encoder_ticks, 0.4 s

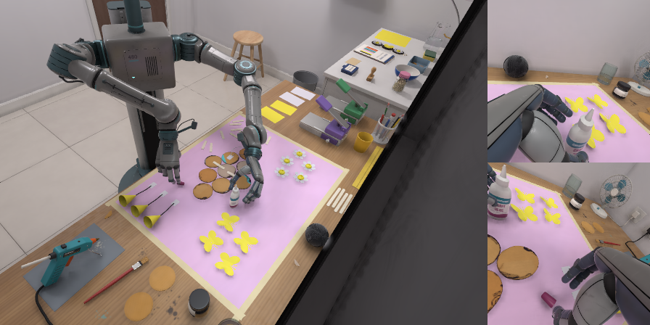R joints 116 12 56 86 59 73 -101, 623 7 52, 1 7 -100, 94 -34 -1, 35, tips 15 22 122, 24 72 123, 6 73 123, -9 31 78, -18 32 70. L joints 83 45 85 65 101 20 -136, 774 185 62, 30 -76 -57, -93 -37 0, 55, tips 15 -12 122, 21 -82 123, 4 -82 123, -13 -83 119, -28 -85 106. Torso joints 648. Camera 1329 -109 846, -62 33 -71, 38 92 9
3370,2186,2684,3028,2723,2878,896,35,15,22,122,24,72,123,6,73,123,-9,31,78,-18,32,70,2993,2554,3020,2786,3196,2271,503,55,15,-12,122,21,-82,123,4,-82,123,-13,-83,119,-28,-85,106,648

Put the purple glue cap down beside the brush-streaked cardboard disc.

3435,2406,2717,3213,2694,2779,969,45,15,18,122,24,78,123,6,77,123,-9,31,78,-18,33,70,3043,2642,3040,2848,3203,2353,456,56,15,-11,122,21,-82,123,4,-83,123,-13,-83,120,-28,-85,106,648
